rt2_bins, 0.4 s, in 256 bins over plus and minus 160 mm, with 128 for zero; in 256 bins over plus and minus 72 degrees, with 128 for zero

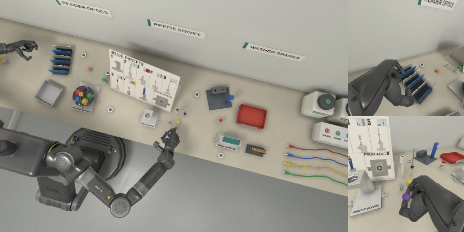R 286 -619 60, 33 47 -82, 83 -56 1, 10, tips 17 28 107, 18 63 109, 7 43 67, -10 40 60, -21 41 54. L 541 262 142, -13 -66 -74, -98 18 0, 28, tips 16 -17 106, 16 -77 108, 6 -44 74, -10 -40 66, -21 -40 59. Base. Camera 163 -692 1357, 18 4 -98, 25 -97 0

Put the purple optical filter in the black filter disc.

0 121 185 168 128 128 151 255 128 128 128 128 128 128 128 128 126 128 129 127 128 129 127 128 128 128 128 128 128 180 128 128 128 128 128 128 128 128 128 128 128 128 128 128 128 128 128 128
